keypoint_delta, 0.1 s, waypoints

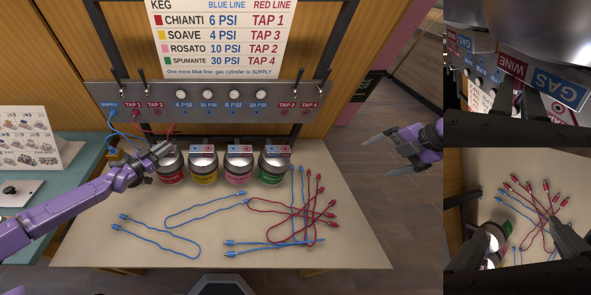R 481 404 322, -14 94 31, 40 34 -85, 94. L -221 505 464, 64 0 77, -77 1 64, 17. Base. Head 1 48. Camera 738, 0 74 67, 100 0 0

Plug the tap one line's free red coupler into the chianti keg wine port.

R501500501498500500497500499 L500501499484501514516501486 B500500500 E499499
